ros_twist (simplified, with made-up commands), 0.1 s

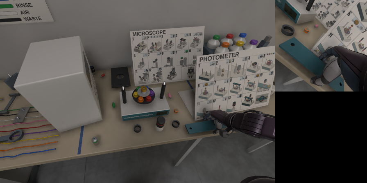R 336 -397 24, 0 0 -100, 100 -3 0, 55, tips 12 5 104, 20 73 106, 6 73 105, -8 34 56, -18 33 49. Base. Head -12 48. Camera 127 -20 564, 66 -14 -74, -21 -98 0

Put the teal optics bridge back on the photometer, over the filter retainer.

twist: {linear: {x: 0.000, y: 0.000, z: 0.000}, angular: {x: 0.00, y: 0.00, z: 0.00}}
gripper: {position: 0.056}
thumb: {thumb_x: 0.000, thumb_y: 0.000, thumb_z: 0.000}
index: {index_x: 0.000, index_y: 0.000, index_z: 0.000}
middle: {middle_x: 0.000, middle_y: 0.000, middle_z: 0.000}
ring: {ring_x: 0.000, ring_y: 0.000, ring_z: 0.000}
little: {little_x: 0.000, little_y: 0.000, little_z: 0.000}
cmd_vel: {linear: {x: 0.000, y: 0.000}, angular: {z: 0.00}}
head: {pan: 0.00, tilt: 0.00}
